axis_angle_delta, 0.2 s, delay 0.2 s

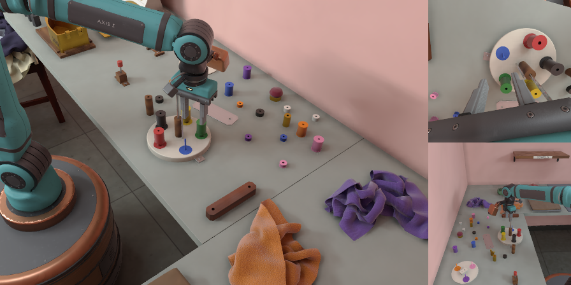R 478 -396 129, 0 0 -100, -47 88 1, 42. Base. Camera 28 -1089 817, 44 58 -69, 82 -58 3

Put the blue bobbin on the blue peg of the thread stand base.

position: 11.7 -6.7 -2.3; rotation: -0.01 -0.01 -1.00 37.5
base: 0.0 0.0 0.0
